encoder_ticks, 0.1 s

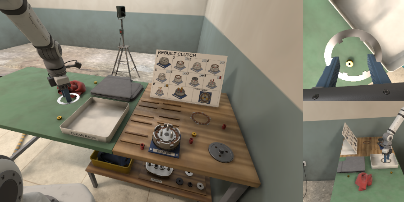R joints -13 34 104 0 41 64, 581 116 943, 1 0 -100, -79 -62 -1, 47. Torso joints 535. Base. Camera -28 -242 1333, 82 -7 -57, -7 -100 3
1906,2438,3234,2050,2511,2781,47,535,0,0,2048

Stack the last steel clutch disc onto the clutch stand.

1962,2404,3300,2044,2484,2763,51,535,0,0,2048
